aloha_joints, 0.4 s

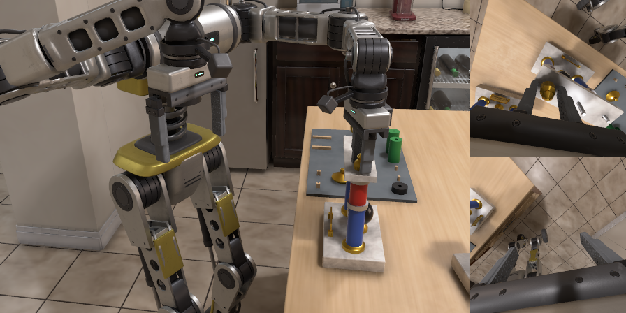R joints 115 66 -90 104 -74 109 -138, 393 -320 366, 0 0 -100, 0 -100 0, 110. L joints 91 7 -87 65 -90 93 -75, 518 7 233, 0 0 -100, -74 68 0, 35. Torso joints 463. Camera 886 -790 668, -59 68 -44, 76 65 -3
[1.596, 0.124, -1.521, 1.132, -1.573, 1.630, -1.306, 0.32, 2.002, 1.145, -1.569, 1.821, -1.290, 1.904, -2.417, 1.00, 0.463]

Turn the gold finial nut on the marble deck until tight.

[1.596, 0.124, -1.521, 1.129, -1.572, 1.633, -0.448, 0.32, 2.002, 1.145, -1.569, 1.821, -1.290, 1.904, -2.417, 1.00, 0.463]
